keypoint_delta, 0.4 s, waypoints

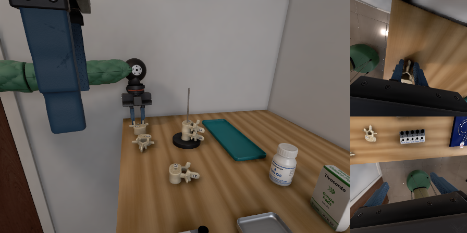R -94 48 178, 0 100 0, 36 0 -93, 110. L -144 315 725, 4 99 -14, 96 0 29, 26. Camera 337, 1 37 93, 100 -2 0

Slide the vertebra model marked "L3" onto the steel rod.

R500500500501500500501501500 L499500500477499493527499508
